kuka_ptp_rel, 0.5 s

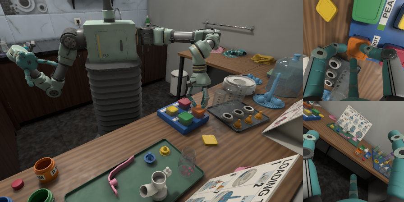R joints -10 25 80 142 -96 108 -148, 261 -348 245, 80 60 -7, 60 -80 6, 142, tips 0 -82 147, 71 41 147, -71 41 147. L joints 94 66 -94 111 -131 96 -97, 499 370 100, 27 5 -96, -41 -90 -16, 32, tips 0 23 146, 21 -12 147, -21 -12 146. Torso joints 319. Base. Camera 1102 -11 528, -83 20 -52, 23 97 1

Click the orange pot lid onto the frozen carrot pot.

R: PTP_REL {A1 0.09, A2 0.05, A3 -0.25, A4 0.08, A5 -0.18, A6 -0.10, A7 0.16}
L: PTP_REL {A1 -4.79, A2 1.49, A3 0.22, A4 2.96, A5 -5.50, A6 -5.90, A7 8.55}
L: GRIP(27.8)
L: SET_thumb({thumb_x 0.0, thumb_y -1.7, thumb_z 0.5})
L: SET_index({index_x -2.0, index_y 1.2, index_z 0.2})
L: SET_middle({middle_x 1.6, middle_y 0.5, middle_z 0.5})
